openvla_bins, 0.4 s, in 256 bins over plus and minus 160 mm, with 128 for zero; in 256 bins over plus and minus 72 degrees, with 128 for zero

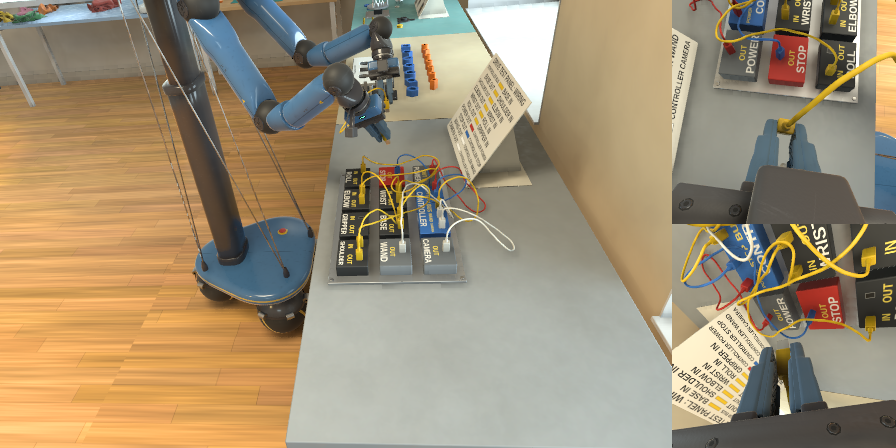R 126 -240 1271, 54 45 71, -84 23 49, 15. L 159 -390 1491, 9 100 2, -98 8 20, 15. Base. Camera 807, -9 -80 -60

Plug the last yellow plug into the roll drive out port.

128 128 128 128 128 128 0 122 127 123 127 120 132 0 128 128 128
